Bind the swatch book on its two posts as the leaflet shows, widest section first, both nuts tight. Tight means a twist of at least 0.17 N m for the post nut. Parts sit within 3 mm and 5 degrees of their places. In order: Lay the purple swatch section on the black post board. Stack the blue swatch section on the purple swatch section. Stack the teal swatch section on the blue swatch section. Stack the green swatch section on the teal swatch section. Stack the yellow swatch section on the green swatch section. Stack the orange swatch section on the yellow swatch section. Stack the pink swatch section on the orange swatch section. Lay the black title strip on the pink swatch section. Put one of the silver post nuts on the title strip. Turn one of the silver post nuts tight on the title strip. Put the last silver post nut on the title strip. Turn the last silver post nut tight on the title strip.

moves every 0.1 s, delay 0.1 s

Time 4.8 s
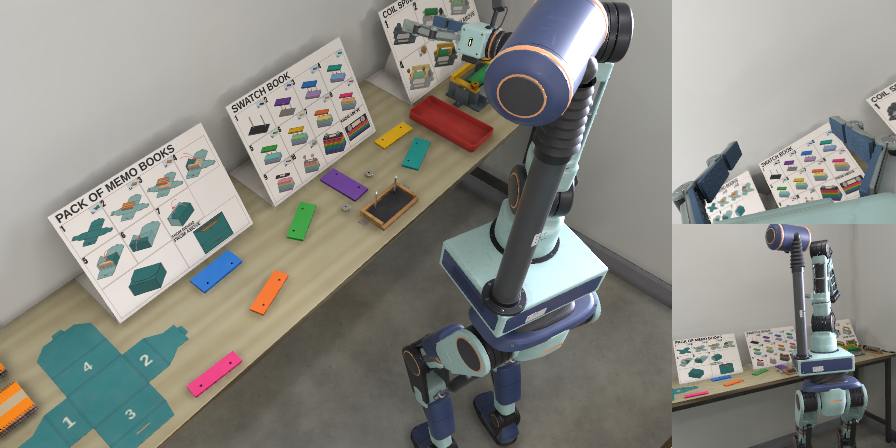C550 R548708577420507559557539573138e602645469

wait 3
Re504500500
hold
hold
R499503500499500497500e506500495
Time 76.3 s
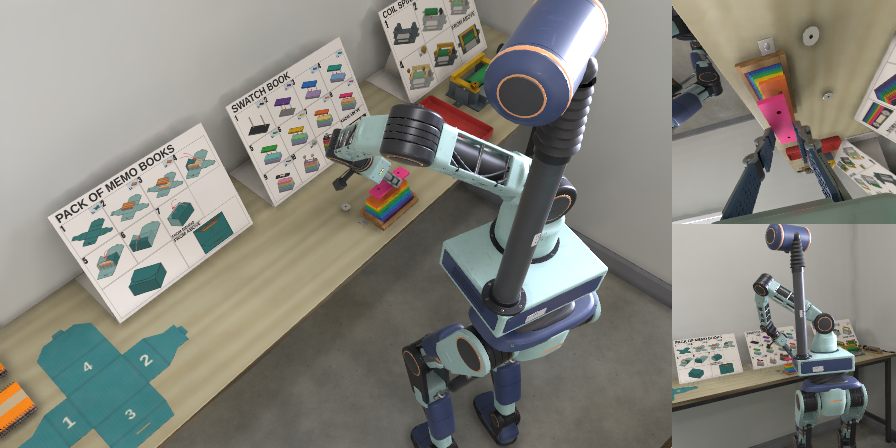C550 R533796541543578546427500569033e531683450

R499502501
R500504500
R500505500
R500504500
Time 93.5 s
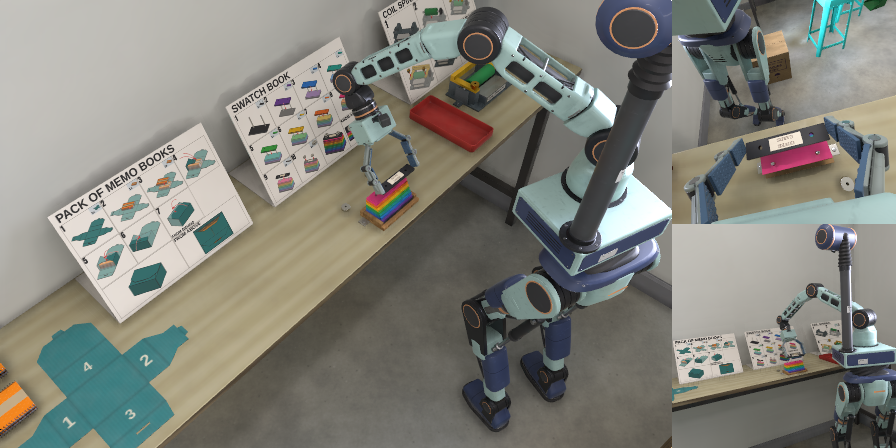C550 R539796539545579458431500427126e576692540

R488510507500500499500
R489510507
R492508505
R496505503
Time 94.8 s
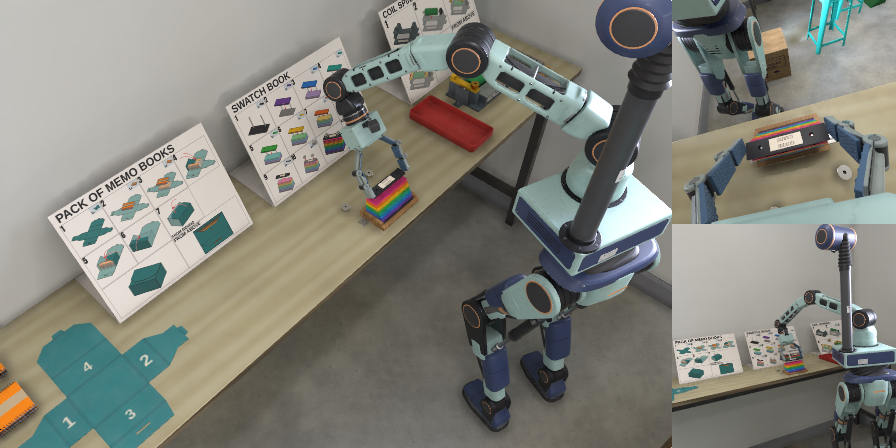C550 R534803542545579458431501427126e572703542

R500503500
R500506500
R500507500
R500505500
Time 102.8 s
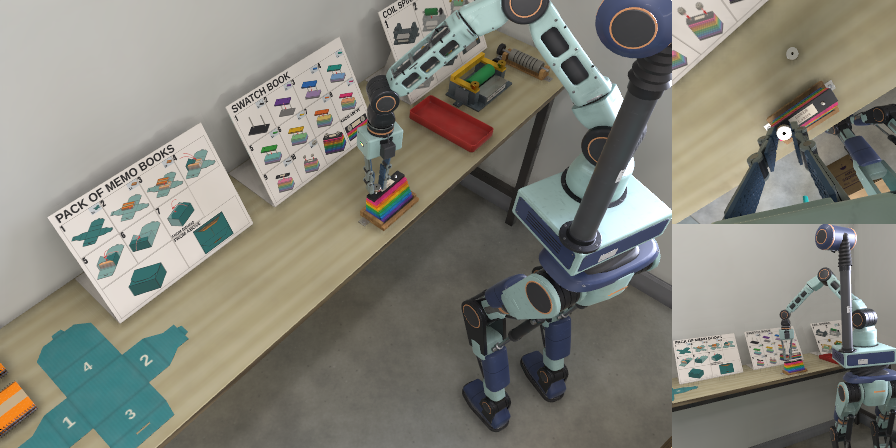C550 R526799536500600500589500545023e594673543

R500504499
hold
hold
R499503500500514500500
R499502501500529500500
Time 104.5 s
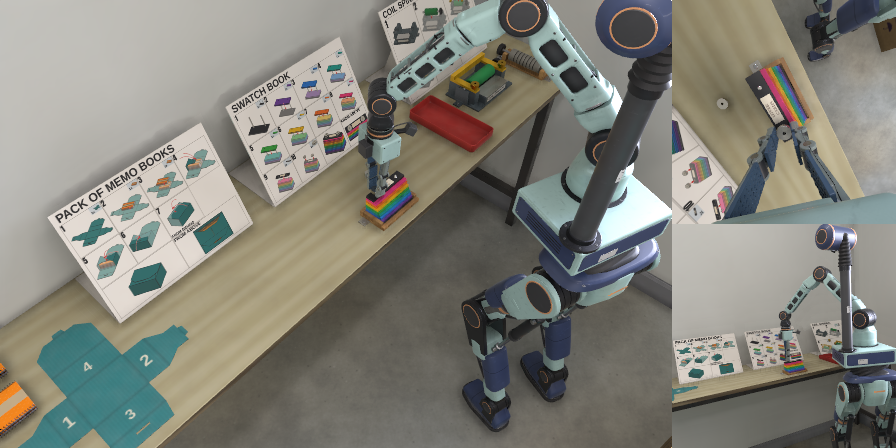C550 R526800536500600500549500413023e590670530

R501501501500534500500
R501501500500532500500
R501501500500520500500
R500501500
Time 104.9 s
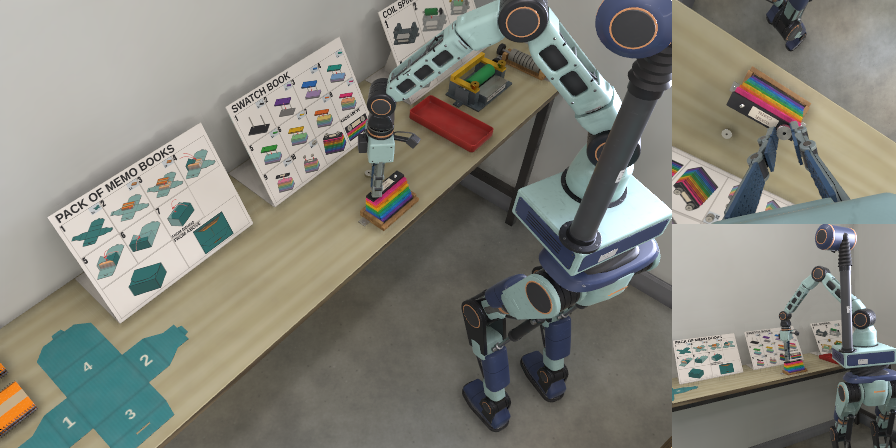C550 R526800536500600500501500400023e590670525

hold
hold
R501502500500515500500
R501503500499532499500
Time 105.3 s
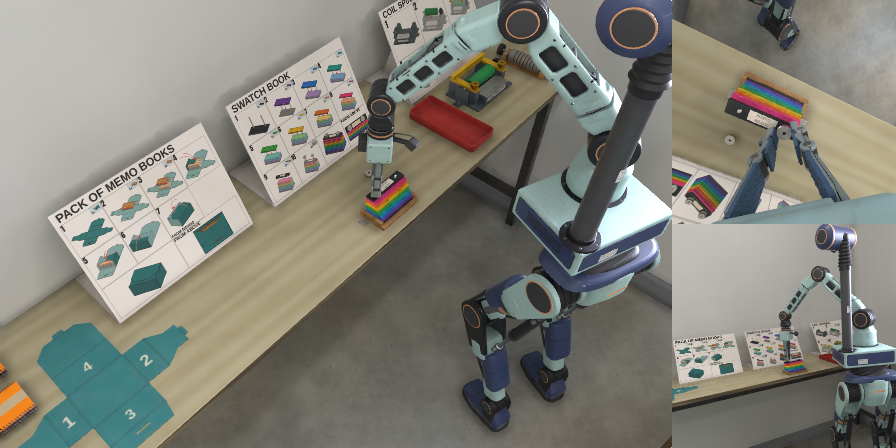C550 R526800536500600500494500400023e589670524

R500504500499545499500e494502483
R500505500499554499500
R501505500500559499500
R500505501500560499500
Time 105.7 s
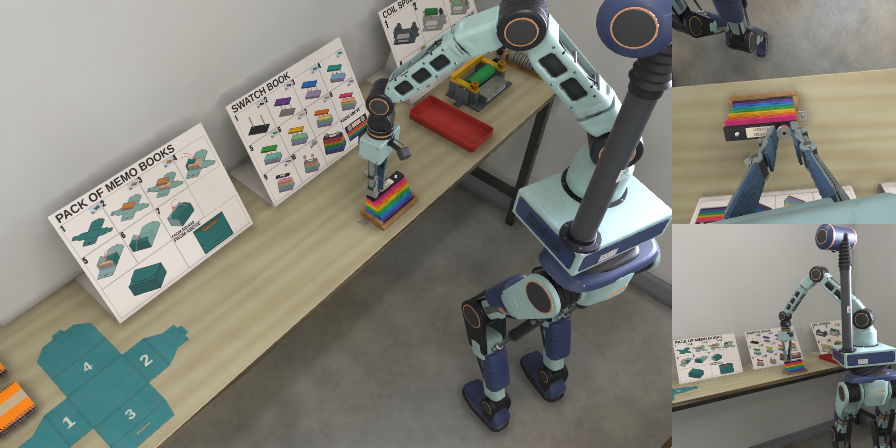C550 R526800536500600500437500422023e588670518

R501505501500560499500
R501505501500560499500
R501506501500560499500
R501506501500560499500
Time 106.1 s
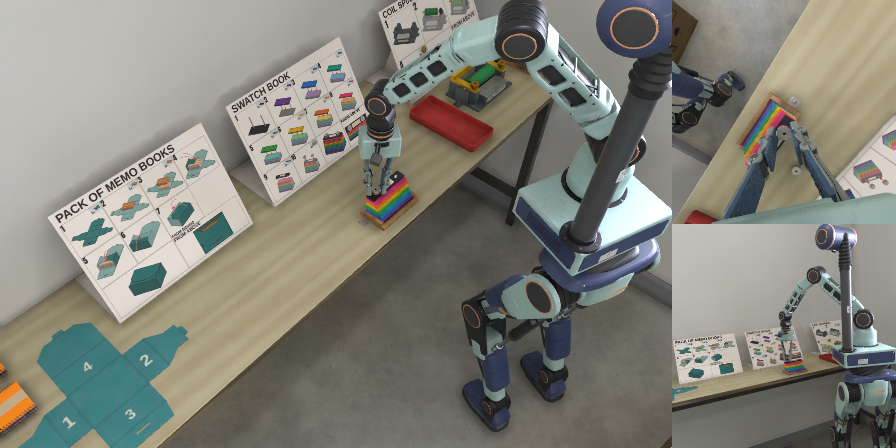C550 R526800536500600500400500500023e586671510

R501506501500560499500
R502506500500560499500
R502506500500559498500
R502506500500557498500e492513477
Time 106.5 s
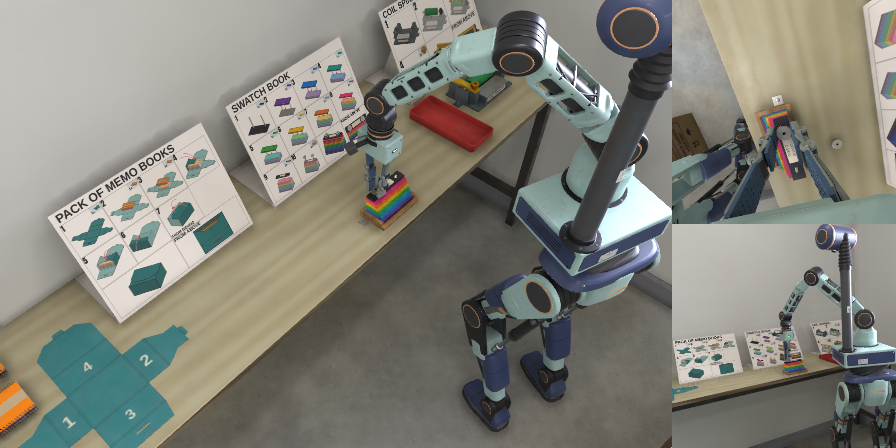C550 R525800536499600500437500578023e584673502

R502506500500550498500e492512479
R502506500500540499510e494510484
R502506500500523499500
hold
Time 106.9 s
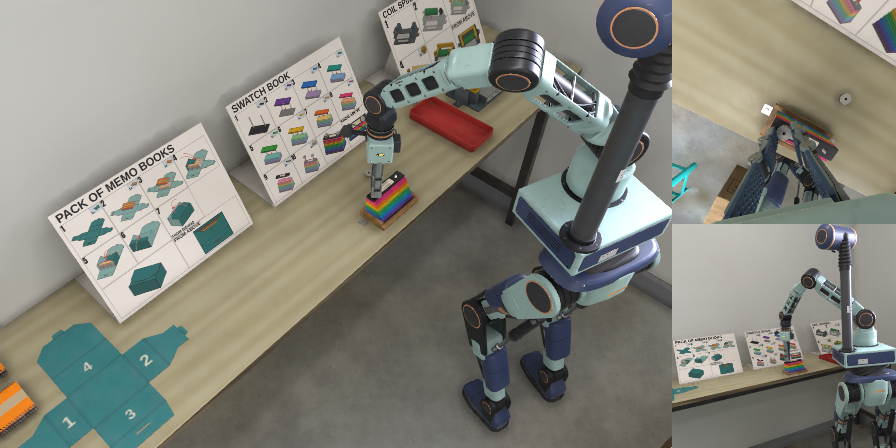C550 R525800536499600500506500600025e582677494

hold
R501502500500498500500
R501502500500485500500
R500502499500469500500
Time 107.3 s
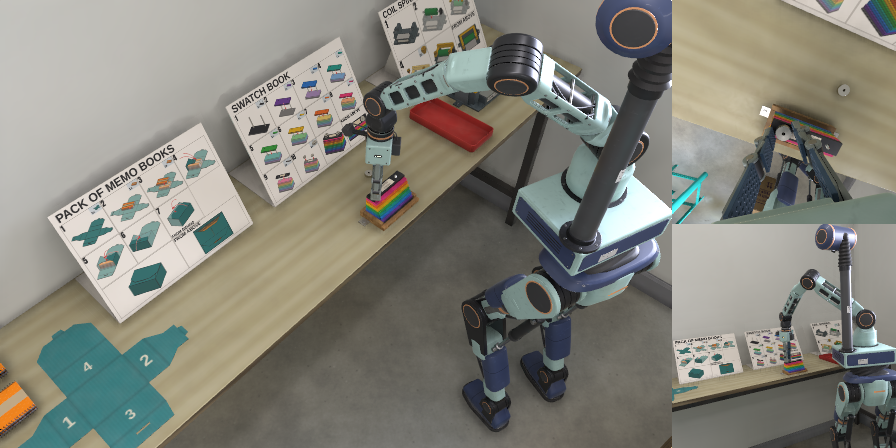C550 R526801536500600500512500599033e581678493

R499501500500454500500
R499501500500444501500
R499501500500440501500
R499500499500440501500
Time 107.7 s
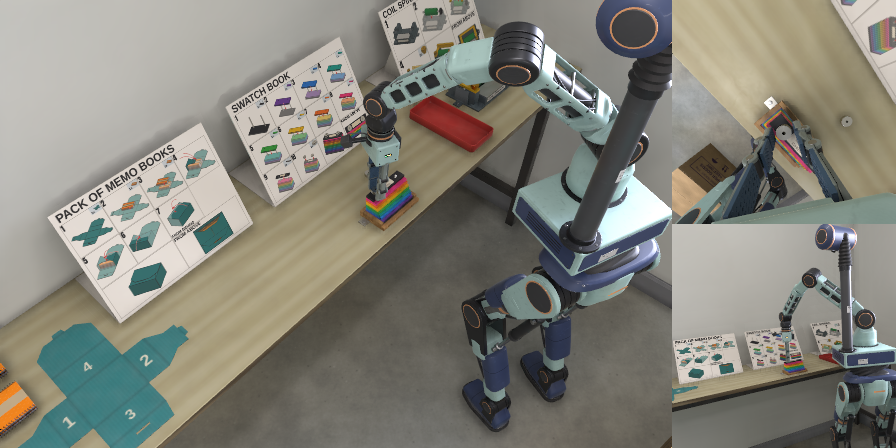C550 R526801537500600500452500588033e583675500

R499500499500440500500
R500499501500441500500
R500499500500440501500
R499499500500442501500
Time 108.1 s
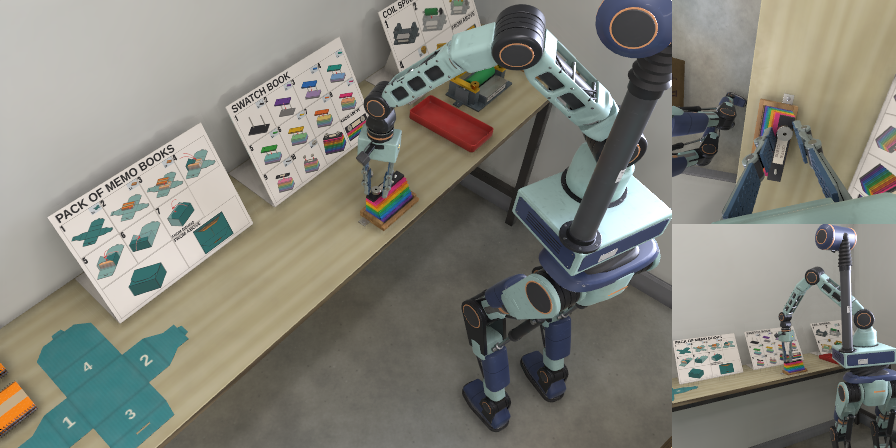C550 R526801536500600500401500517034e585672508

R500499500500440501500
R500500500500440500500
R500500501501442500500
R499500500500442500500
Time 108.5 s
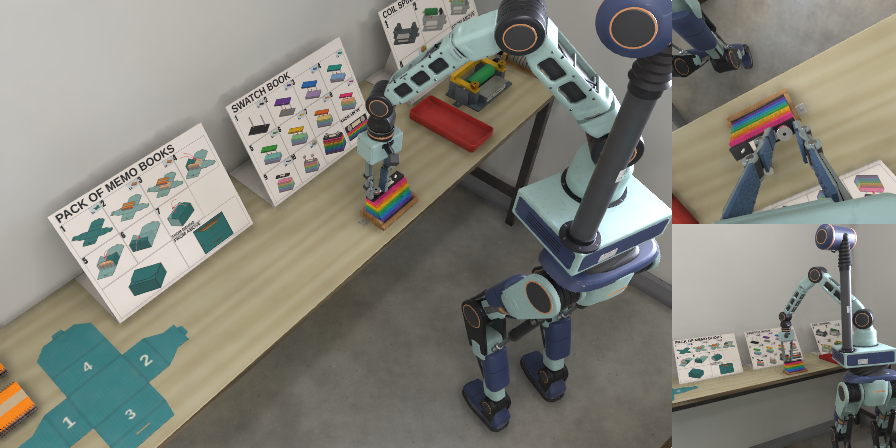C550 R526801536500600500433500426034e588670519

R500499500500442500500
R500499501500441501500e504500516
R500499500500441501500
R500500500501441500500
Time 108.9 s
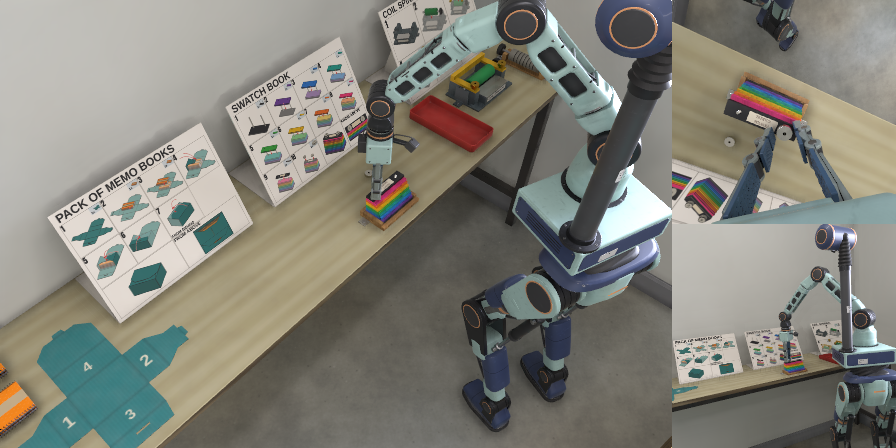C550 R526801536500600500504500400034e589670525

R500500500501441500500
R500500500500441501500
R500500501500441501500
R500500500501441500500
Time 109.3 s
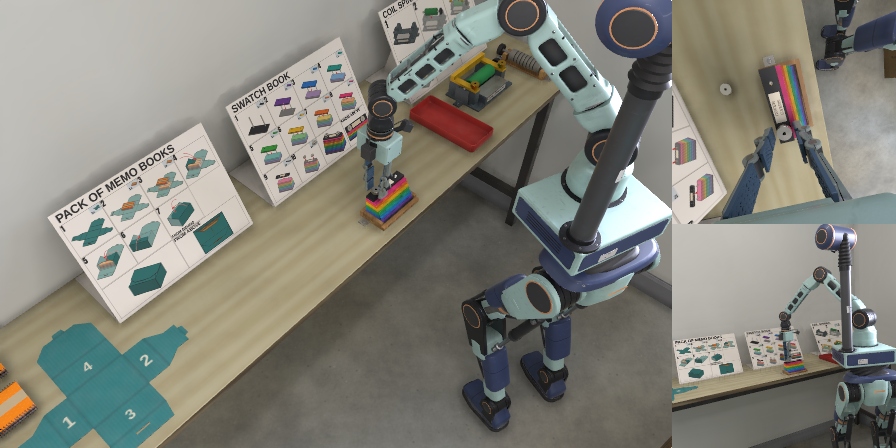C550 R526801536500600500580500441034e591671533

R500499500501442500500
R500499500500442500500
R500500501500441500500
R500500501500441501500
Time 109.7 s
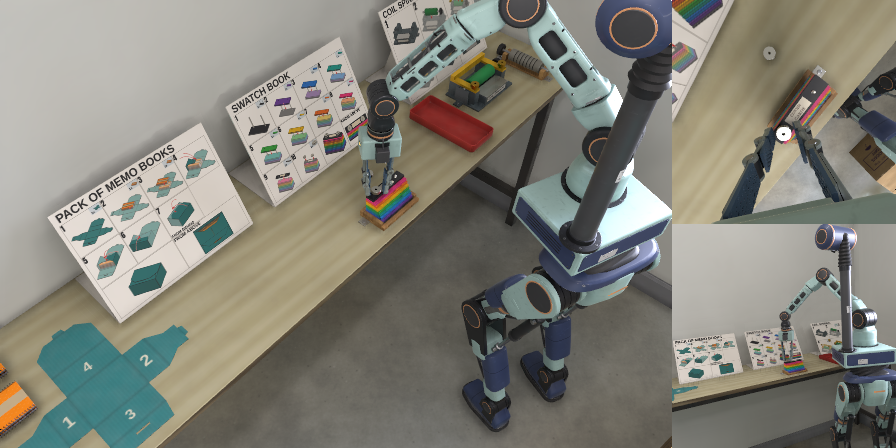C550 R526801536500600500597500524034e593673542

R500500500500450501500
R500500500501461500500
R500500500501478500500
hold
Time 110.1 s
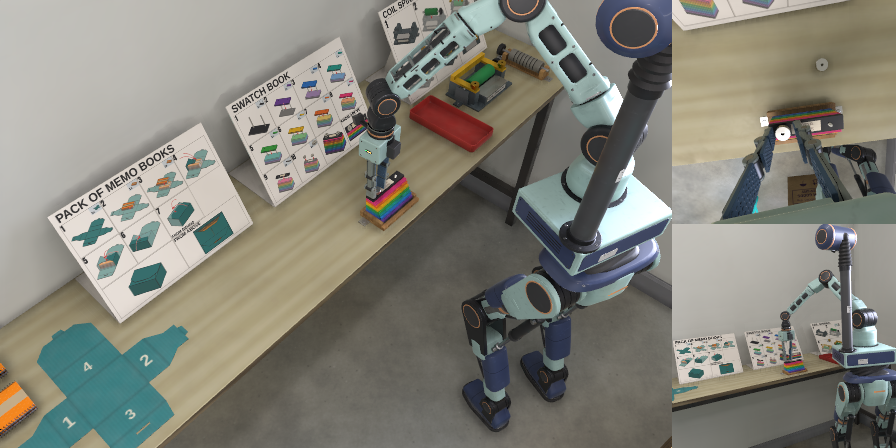C550 R526801536500600500554500584034e594677549

R500500500
hold
hold
hold
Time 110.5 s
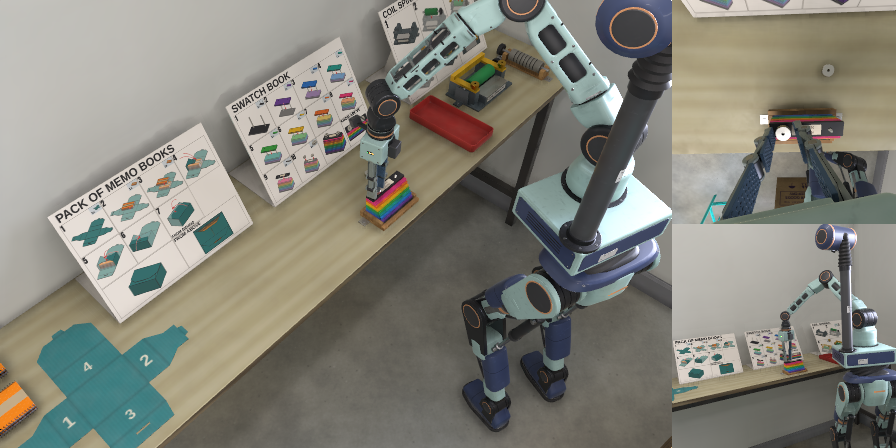C550 R526801536500600500549500587034e594677550

R500500500500500500478
hold
hold
hold
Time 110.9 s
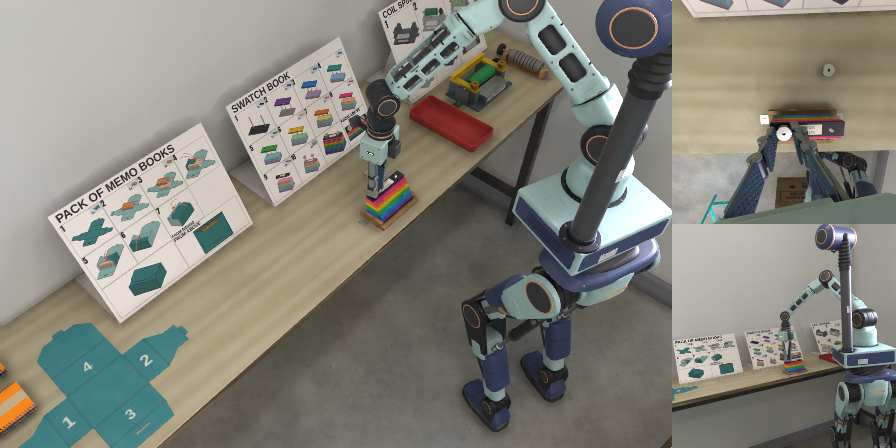C550 R526801536500600500549500587024e594677550

hold
hold
R500500501499508500500
R501500501499523500500
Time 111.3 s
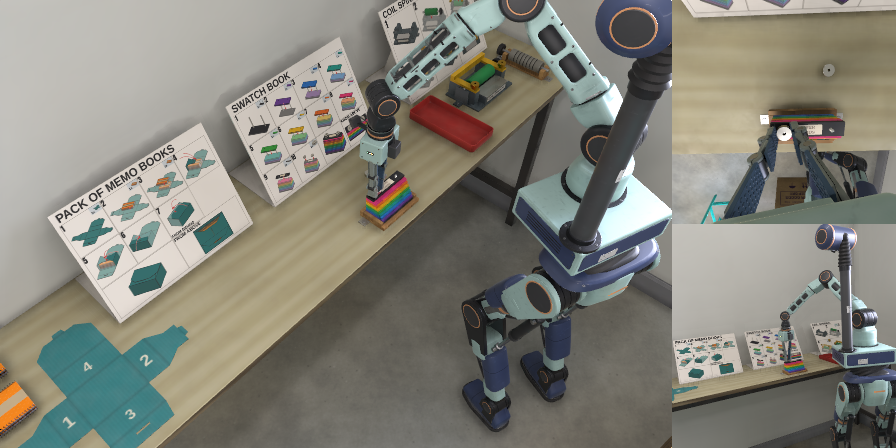C550 R526801536500600500550500586023e594677550

R501500500500538500500
R500500500500550499500
R500501500499557499500
R500501500499560500500e495492477
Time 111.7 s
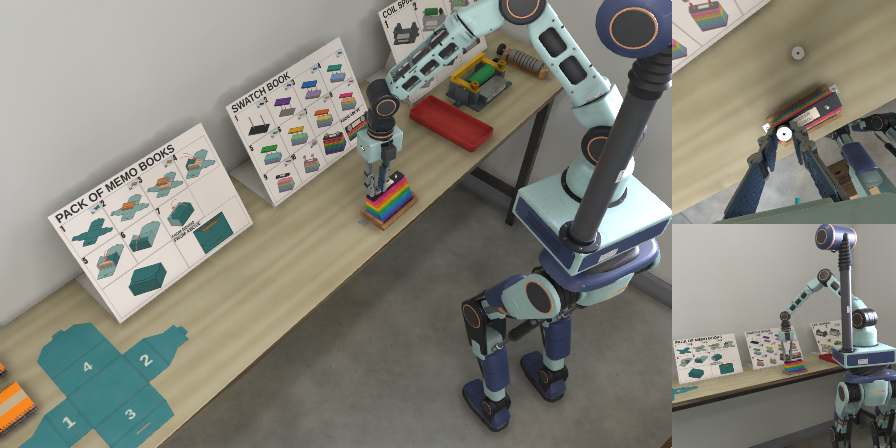C550 R526801536500600500591500541023e593675545

R500501499500559500500
R500501499500558499500
R500501499499558499500
R500501499499560499500
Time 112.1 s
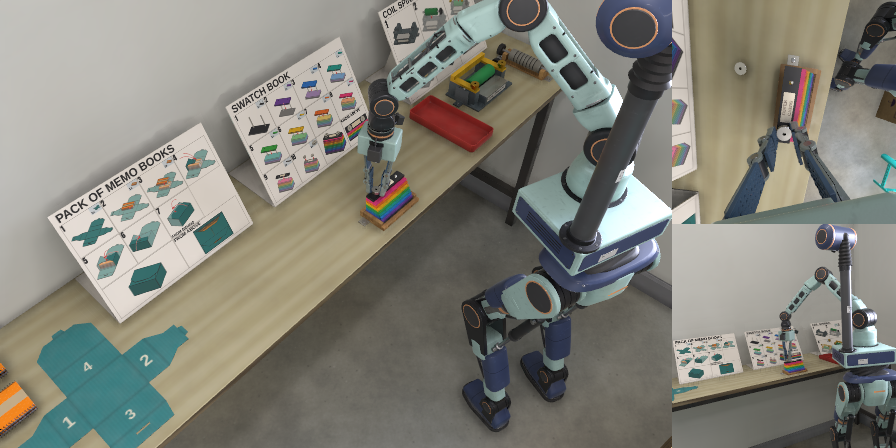C550 R526801536500600500589500455023e592672536

R499501499500559499500
R499501499500560499500
R499501500500559500500
R499502500500560500500
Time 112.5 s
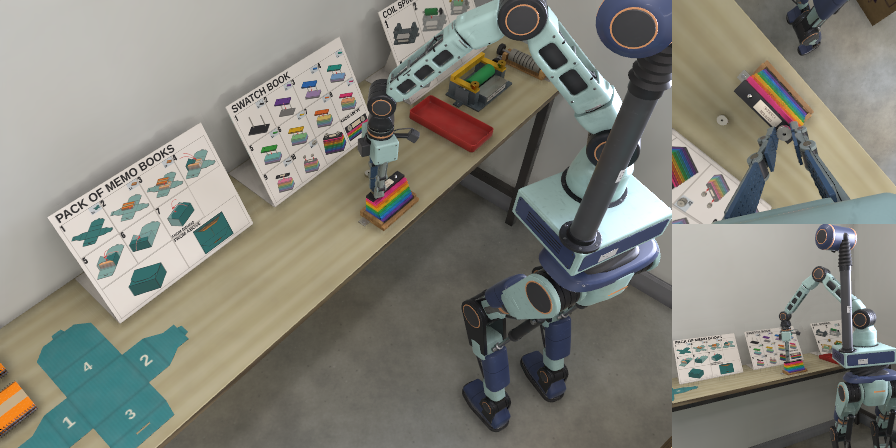C550 R526801536500600500520500402023e590670528

R499502500499558500500
R500502500499559500500
R500502500500560499500
R500502500500560499500
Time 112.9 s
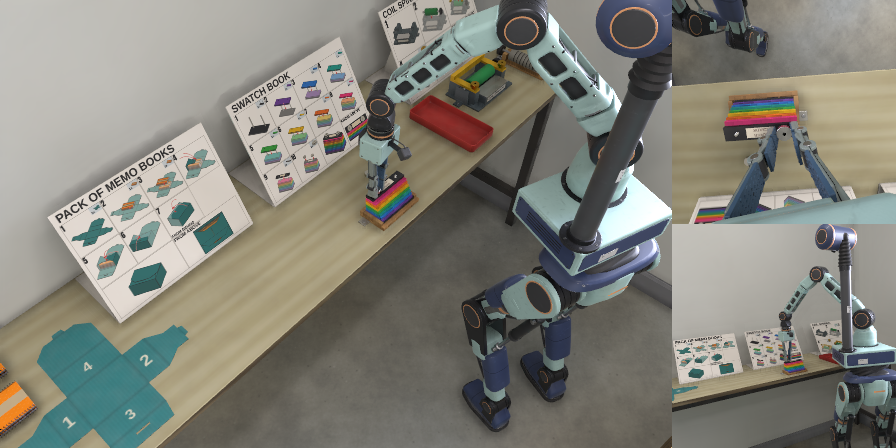C550 R526801536500600500437500423023e588670520

R501503500499558499500e494503478
R501503500499560500500
R501503501500560499500
R501503501500559499500
